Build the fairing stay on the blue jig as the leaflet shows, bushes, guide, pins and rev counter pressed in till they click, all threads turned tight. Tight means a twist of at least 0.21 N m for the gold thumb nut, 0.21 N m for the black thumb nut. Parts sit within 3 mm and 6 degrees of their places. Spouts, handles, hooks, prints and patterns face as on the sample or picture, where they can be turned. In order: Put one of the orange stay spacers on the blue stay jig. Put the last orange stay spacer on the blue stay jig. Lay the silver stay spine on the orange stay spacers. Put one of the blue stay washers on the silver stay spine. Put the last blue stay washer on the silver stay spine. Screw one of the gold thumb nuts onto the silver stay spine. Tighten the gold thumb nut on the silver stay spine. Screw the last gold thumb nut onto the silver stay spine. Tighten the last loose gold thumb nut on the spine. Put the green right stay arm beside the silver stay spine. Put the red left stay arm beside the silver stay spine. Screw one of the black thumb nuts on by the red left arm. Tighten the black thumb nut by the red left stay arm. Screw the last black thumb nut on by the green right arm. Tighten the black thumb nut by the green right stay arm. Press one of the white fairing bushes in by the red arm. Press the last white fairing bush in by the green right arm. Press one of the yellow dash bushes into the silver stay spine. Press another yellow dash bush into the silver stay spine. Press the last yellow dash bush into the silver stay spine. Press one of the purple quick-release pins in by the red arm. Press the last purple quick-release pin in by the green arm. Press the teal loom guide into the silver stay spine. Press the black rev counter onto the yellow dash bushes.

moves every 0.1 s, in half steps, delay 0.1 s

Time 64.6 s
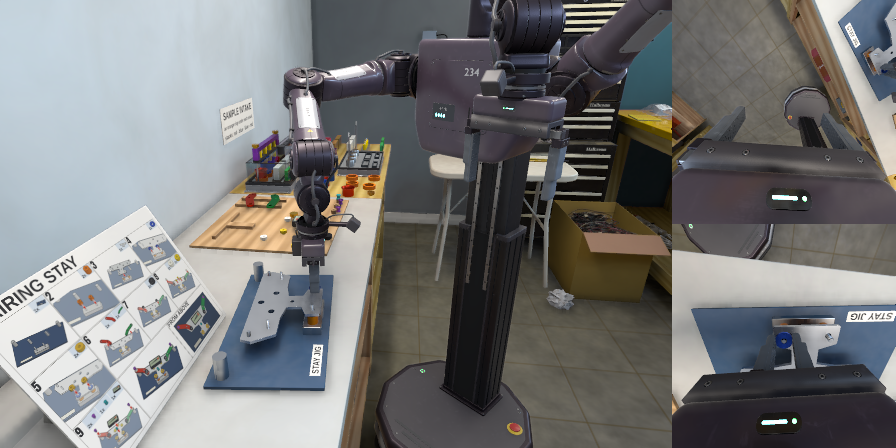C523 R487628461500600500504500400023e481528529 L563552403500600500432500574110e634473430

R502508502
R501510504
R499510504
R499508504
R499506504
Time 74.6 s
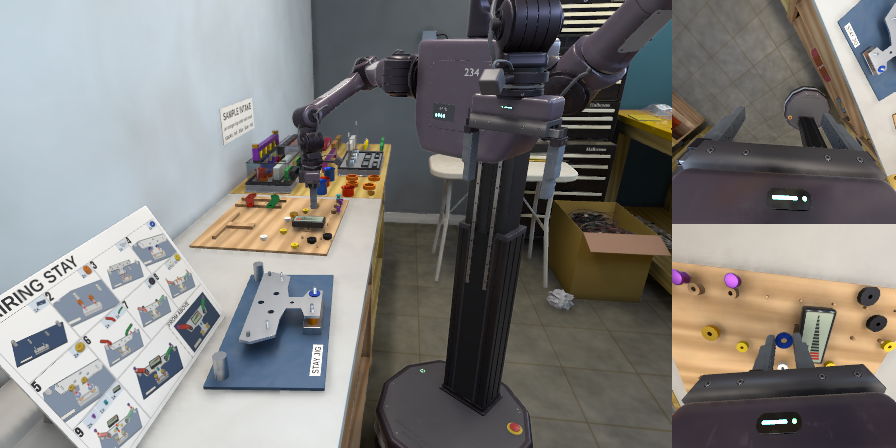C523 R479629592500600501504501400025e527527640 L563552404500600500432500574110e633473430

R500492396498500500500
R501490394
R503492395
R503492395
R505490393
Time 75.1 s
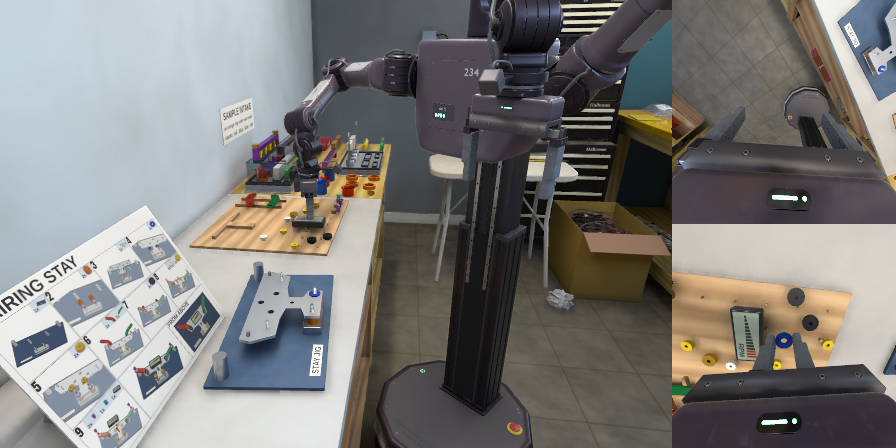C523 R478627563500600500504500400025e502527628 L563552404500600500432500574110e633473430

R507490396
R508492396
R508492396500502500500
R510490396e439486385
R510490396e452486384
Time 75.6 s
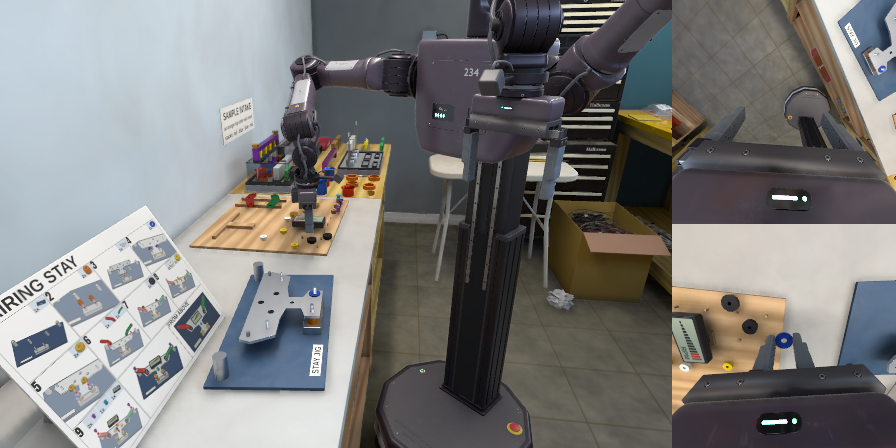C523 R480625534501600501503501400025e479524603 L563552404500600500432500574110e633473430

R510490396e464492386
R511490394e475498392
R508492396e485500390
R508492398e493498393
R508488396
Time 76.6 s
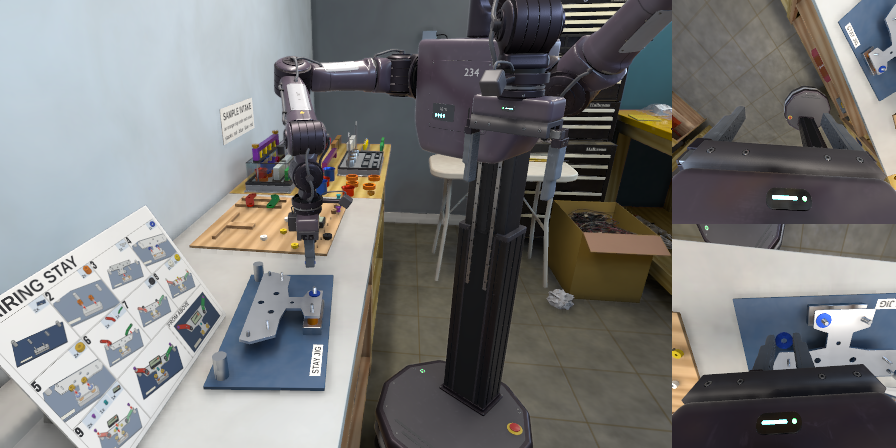C523 R484621475501600501503501400025e473522545 L563552403500600500432500574110e634473430

R508504398
R507510404
R507512418
R503512436498502502500
R502510458
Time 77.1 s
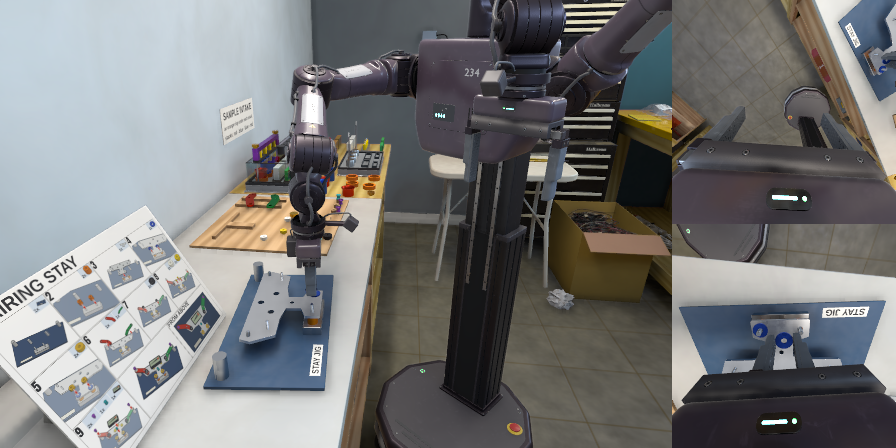C523 R486624449501600501503501400025e487526520 L563552403500600500432500574110e634473430

R500508478
R499502492
hold
R501498504500500500500
hold
hold
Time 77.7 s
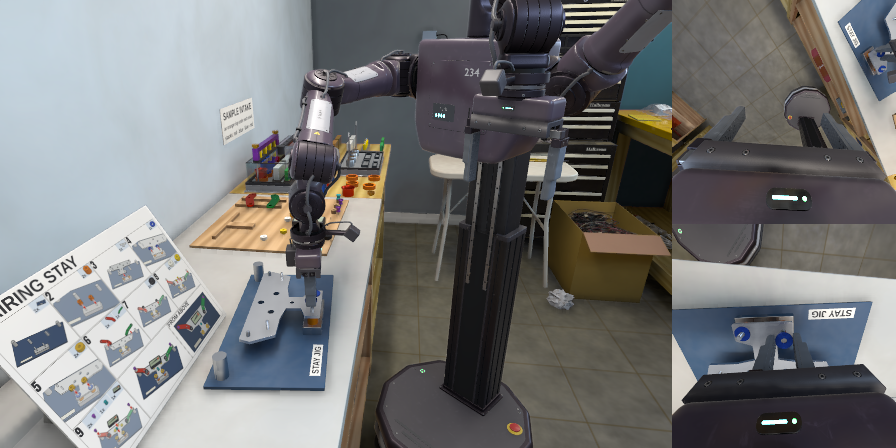C523 R486625444500600500502500400025e493529513 L563552403500600500432500574110e634473430

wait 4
R499498504
R499498508
hold
R499498506
hold
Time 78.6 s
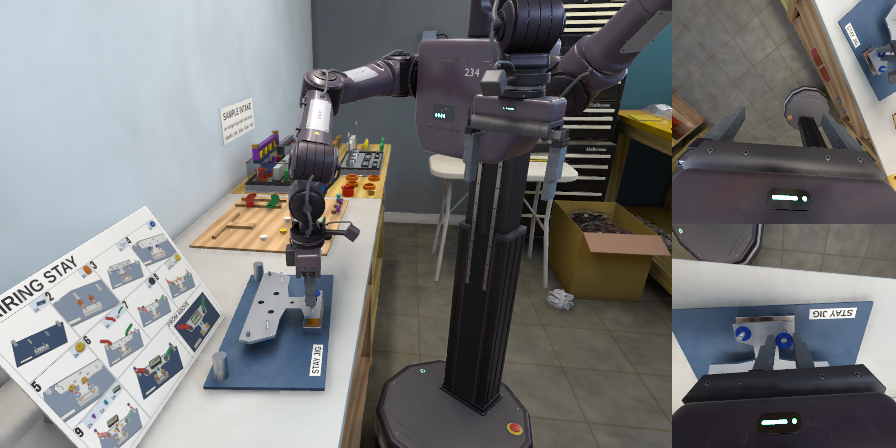C523 R486625444500600500502500400025e493529513 L563552403500600500432500574110e634473430

hold
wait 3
R503500505
R505504505
R505508505
R503508505
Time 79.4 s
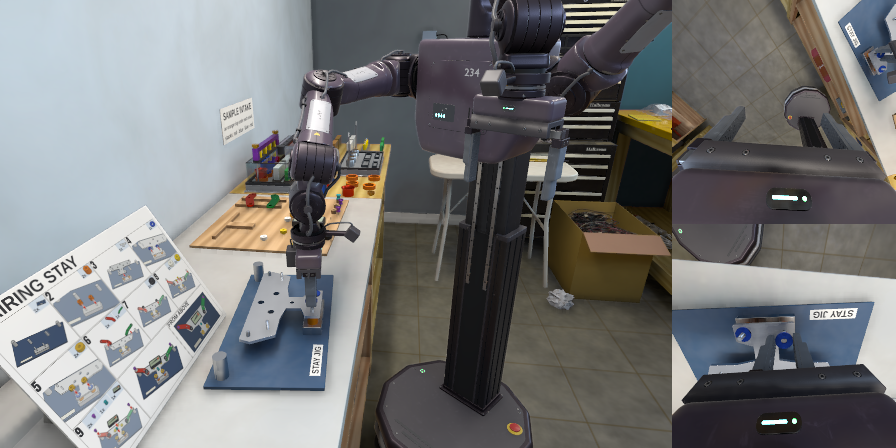C523 R487626444500600500502500400025e493529513 L563552403500600500432500574110e634473430

R501508504
R501510504
R501510504
R501508504
R501508504
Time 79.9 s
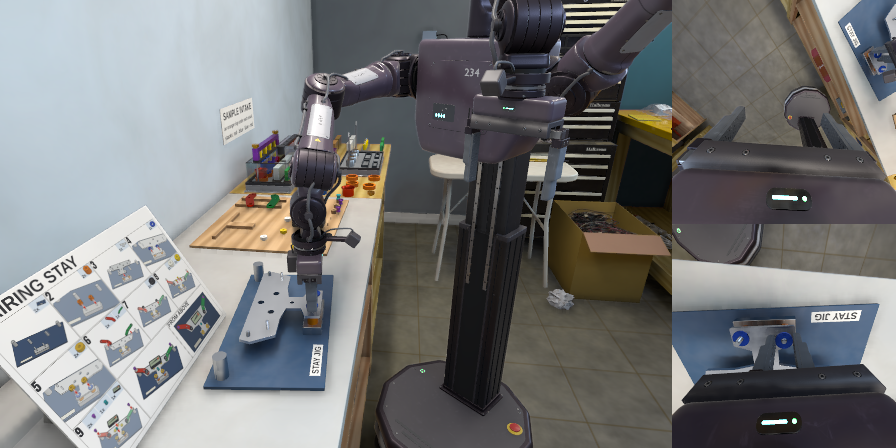C523 R487629444500600500502500400025e493531513 L563552403500600500432500574110e634473430

R501510504
R501510504
R501508504
R499506504
hold
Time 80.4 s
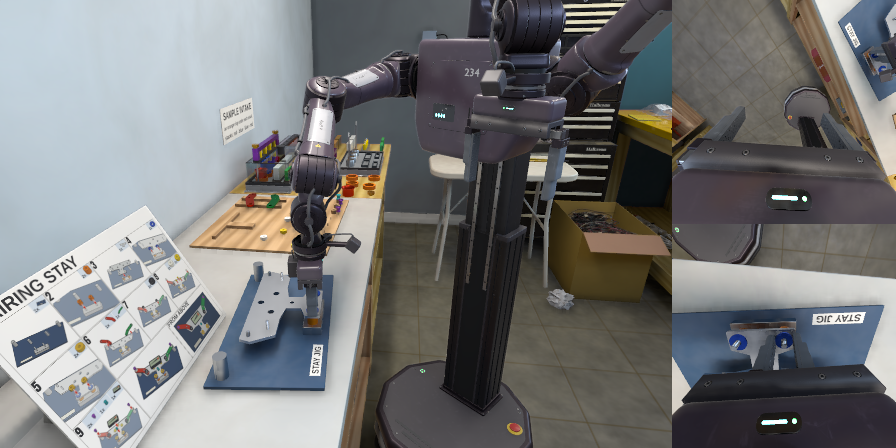C523 R487632444500600500502500400025e494532512 L563552403500600500432500574110e634473430

hold
R501500504500500502510
hold
hold
hold
R501496506
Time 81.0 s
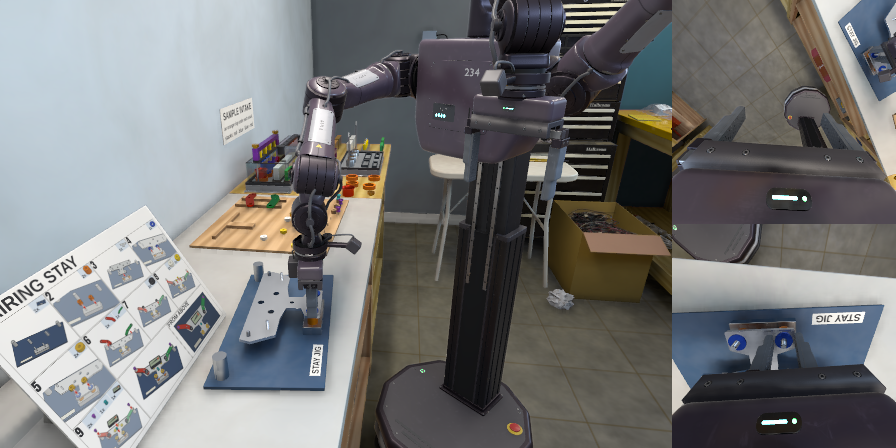C523 R487632444499600500502500400034e494533512 L563552403500600500432500574110e634473430

R501484506
R499466508500500500507
R497450528500498500500
R495444552498496500500
R488464579498492500500
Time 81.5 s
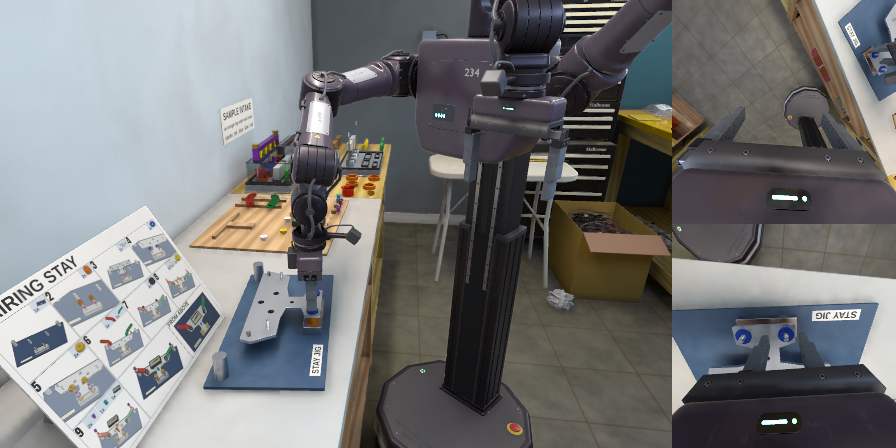C523 R487626446499600500503500400042e490529516 L563552403500600500432500574110e634473430

R484490601500490500500
R483502609500490500500
R485504607500490498500
R485504605502490498500e469488584
R485504605502490500500
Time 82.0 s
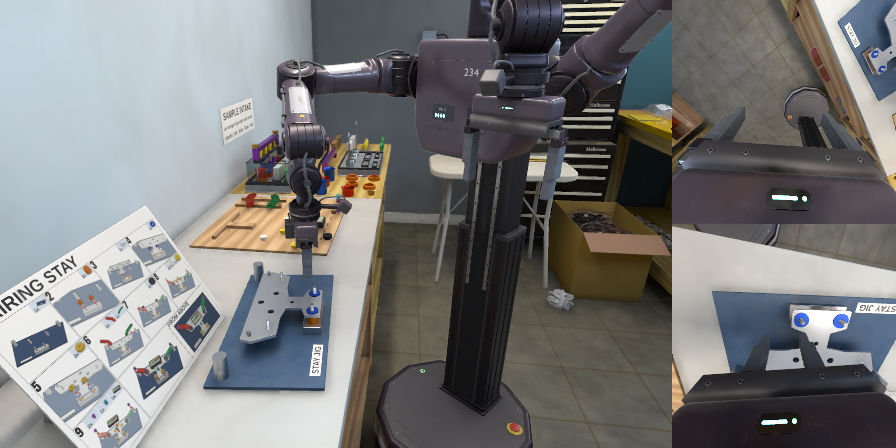C523 R482622472499600499511499401042e475524540 L563552404500600500432500574110e634473430

R485502605500490500500
R485502607500490500500
R483502605500490500500
R483504605502490500500
R485504605502490500500
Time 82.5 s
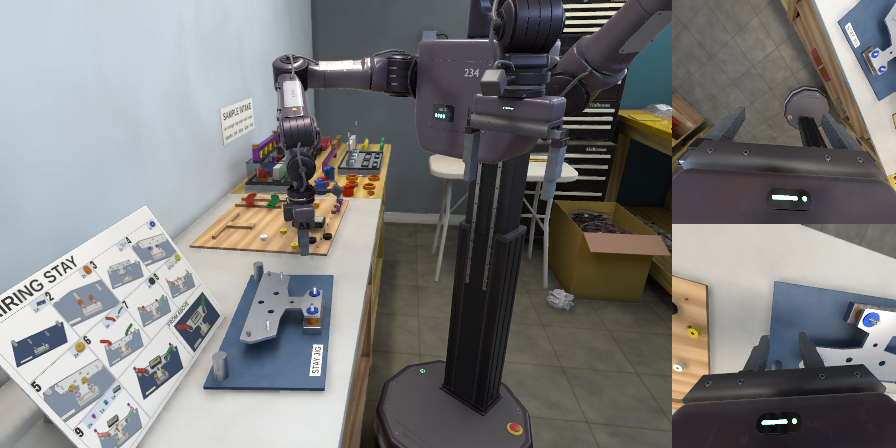C523 R478623500499600499521499402042e470522567 L563552404500600500432500574110e634473430

R485504605500492500500
R485504605500492498500e524500596
R485502605500490500500e530500591
R485502605500490500500
R485504605500490500500
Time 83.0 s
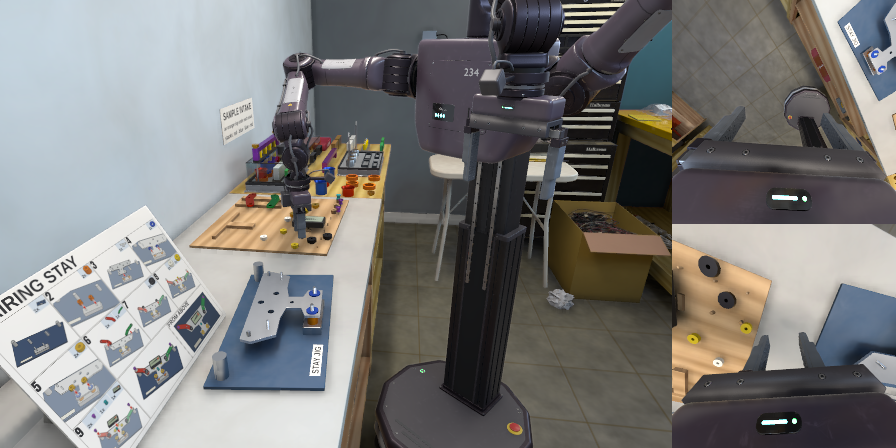C523 R473624529499600499530500404042e476522596 L563552404500600500432500574110e634473430

R485504605502490500500
R484502603502490500500
R484502603500490500500
R486502603500490500500
R488504603502490500500
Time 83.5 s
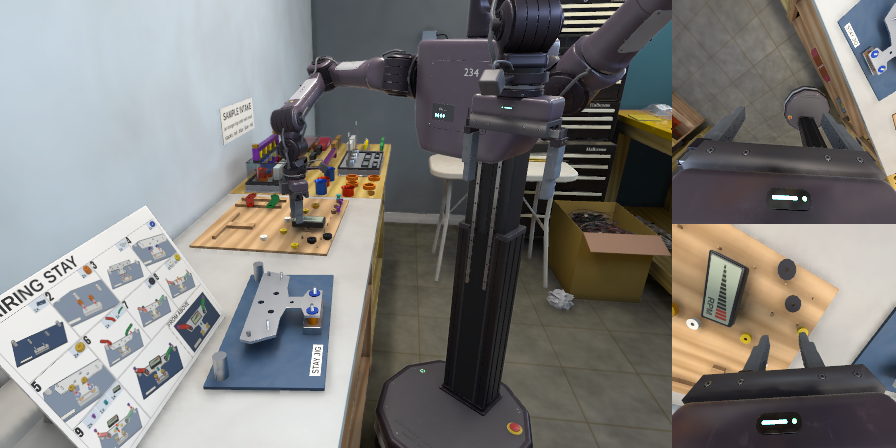C523 R468625558500600499538499408042e493526621 L563552404500600500432500574110e633473430

R487504605502490500500
R485504605500490500500
R484506603500490500500
R484512601502490502500
R487516595502490502500e538498517
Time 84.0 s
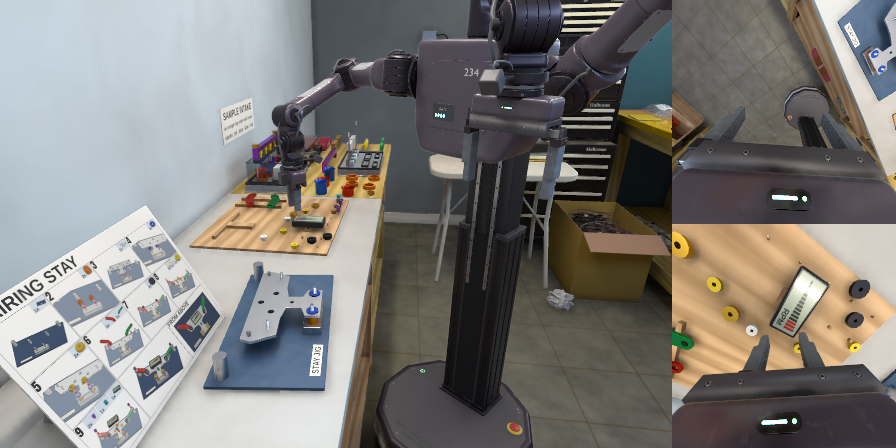C523 R464627586500600499547499412042e512527634 L563552404500600500432500574110e633473430

R489516583500492500500e527504511
R492514568500494500500
R496510546500496500500
R497506526
R500502512
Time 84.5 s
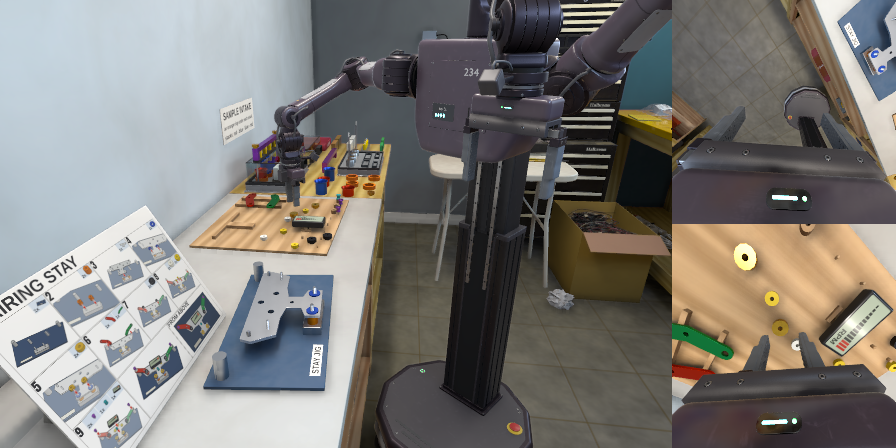C523 R461631607500600499553499415042e519527637 L563552404500600500432500574110e633473430

hold
hold
hold
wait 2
R505498495
hold
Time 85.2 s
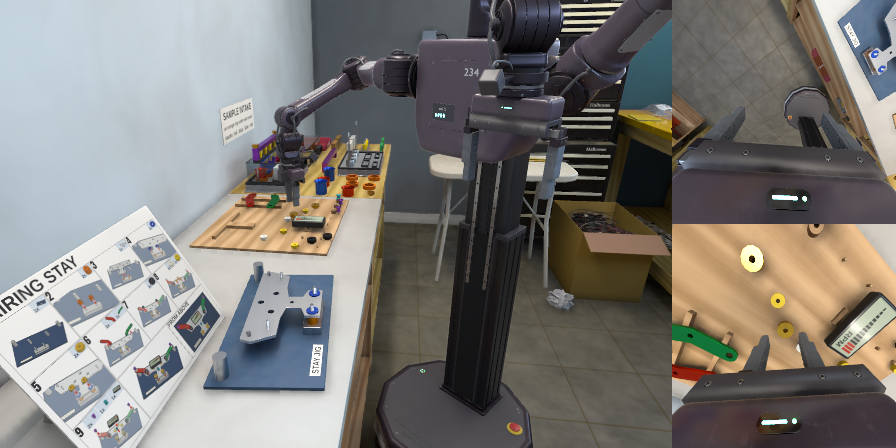C523 R460631609500600499553500415042e519526637 L563552404500600500432500574110e633473430

hold
R502498498500498500500
hold
hold
hold
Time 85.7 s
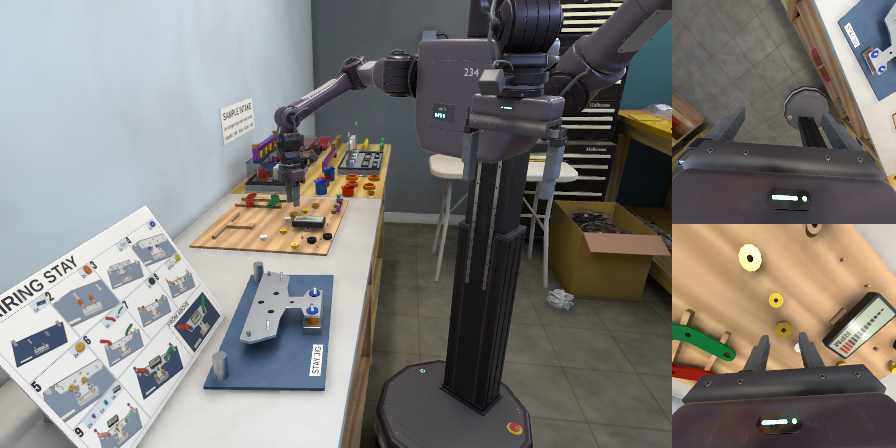C523 R460631608500600500554500416042e519526637 L563552404500600500432500574110e633473430

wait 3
R504514501
R504532501
R502540500
R502540500
R502530500
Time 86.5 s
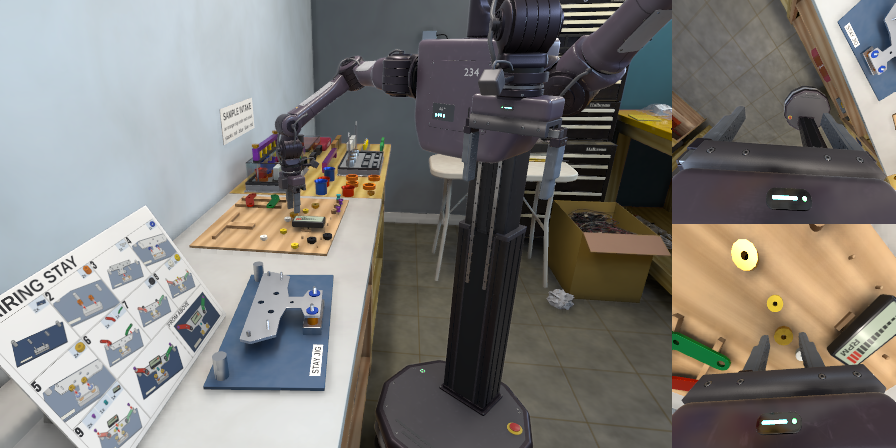C523 R461639608500600500554500416042e516526636 L563552404500600500432500574110e633473430

R502518500
hold
R504500501
R504498501502500502460e502506500
R502498500502500502460e500504500
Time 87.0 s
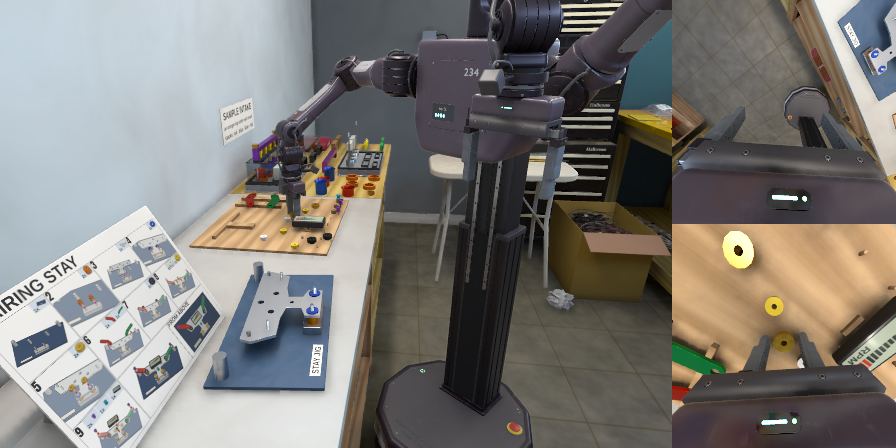C523 R461643608500600500554500416042e513526635 L563552404500600500432500574110e633473430

R500498500500500500460e500502500
hold
R502498498500500500471
hold
hold
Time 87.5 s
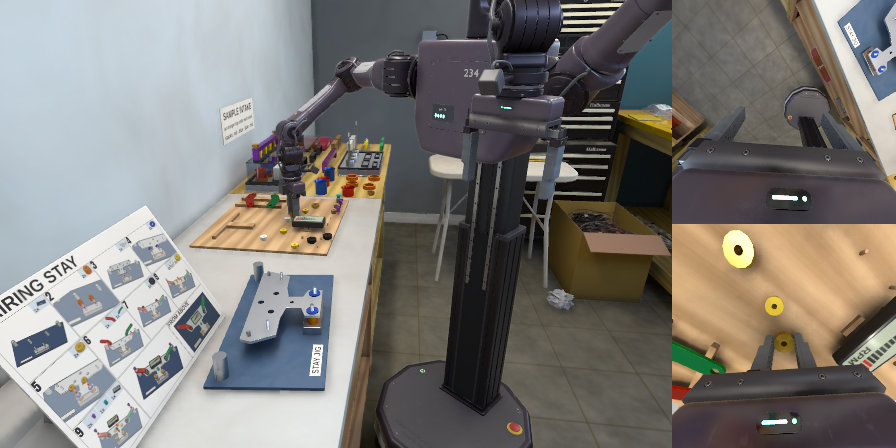C523 R460643608500600500554500416028e513527635 L563552404500600500432500574110e633473430

hold
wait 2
R502480500
R503462496
R509446475500498500500
R513440450500494500500
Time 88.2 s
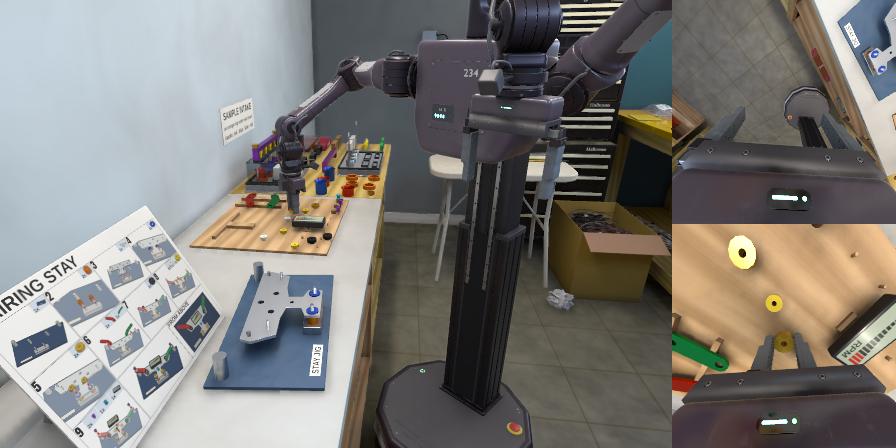C523 R461637607500600500554500416028e515527636 L563552404500600500432500574110e633473430

R518456422500490500500e489506494
R520476402500486500500
R519486392500484500500
R521490392500486500500
R521488392500486500500
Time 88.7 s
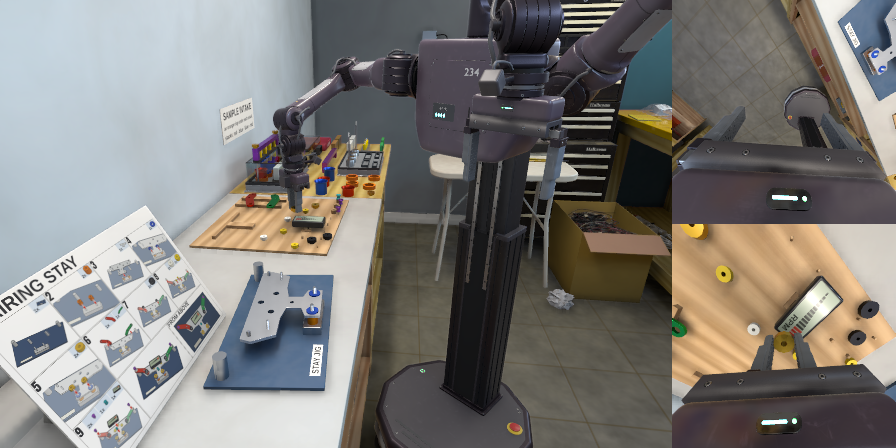C523 R465629583499600500563501422028e511527634 L563552404500600500432500574110e633473430

R521488392498486500500
R523488392498486500500
R523488394500486500500
R523488394500486500500
R521488392500486500500
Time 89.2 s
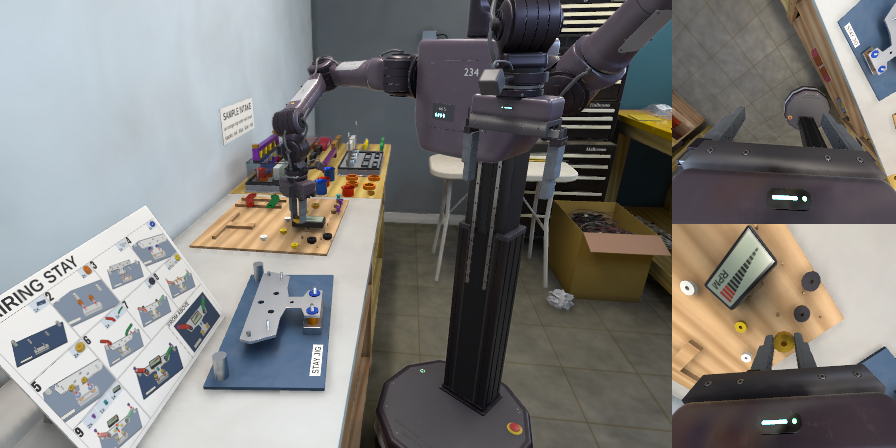C523 R470626553499600500573501432028e491525619 L563552404500600500432500574110e633473430

R521488392500486500500e434488403 Le498500500
R521488394500486500500e439486396
R521486394498486500500e452488394
R523486394498486500500
R521486394500484500500
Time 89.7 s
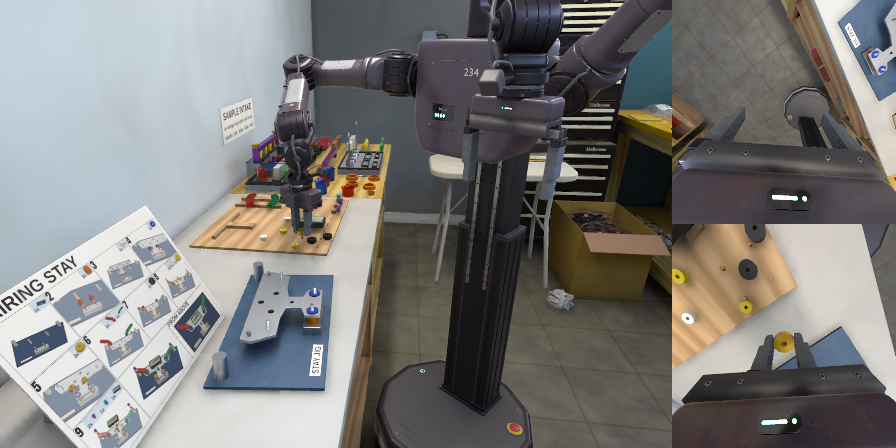C523 R476623523500600500581500442028e475523593 L563552404500600500432500574110e634473430

R521488394500484500500
R521490394500486500500
R521488394498486500500
R521490394498486500500e507494392
R521494396500486502500
